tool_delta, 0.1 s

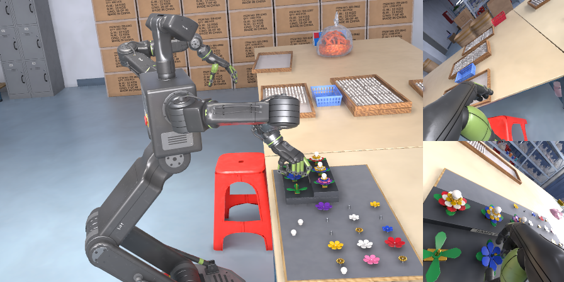R 223 769 1621, 0 100 0, 86 0 -51, 30, tips 16 16 108, 16 78 108, 6 43 74, -10 40 66, -22 39 59. L 1 561 2231, 0 100 0, -98 0 -21, 96, tips 15 12 123, 21 -106 124, 4 -106 125, -13 -107 122, -28 -104 102. Base. Camera 815, -3 35 94, 100 9 0

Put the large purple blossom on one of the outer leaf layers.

R500500485t500500500i500500500m500500500r500500500l501500501 L500500500500500500500 B500500500
